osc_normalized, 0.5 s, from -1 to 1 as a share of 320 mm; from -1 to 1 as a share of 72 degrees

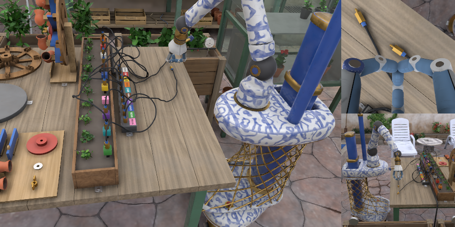R 333 -365 62, 1 -36 -93, -3 93 -36, 1, tips 0 -9 133, 7 4 133, -7 4 133. Base. Camera 698 933 805, -22 -75 -63, -97 21 9

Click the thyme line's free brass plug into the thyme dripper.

[-0.001, 0.046, -0.062, -0.111, -0.002, 0.000, 0.64, 0.000, -0.031, 0.003, 0.032, 0.018, 0.003, -0.032, 0.018, 0.003, 0.000, 0.000, 0.000]
